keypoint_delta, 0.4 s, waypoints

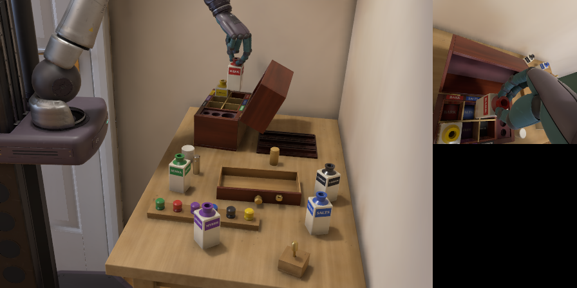R 72 422 1404, -6 100 3, 77 6 -63, 14, tips 15 34 124, 23 64 125, 6 62 126, -10 43 56, -22 42 51. Base. Camera 667, 1 45 89, 100 -3 0

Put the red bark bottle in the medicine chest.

R509534564516501490493499507t500515495i499495499m500490495r500500500l500500500 B500500500
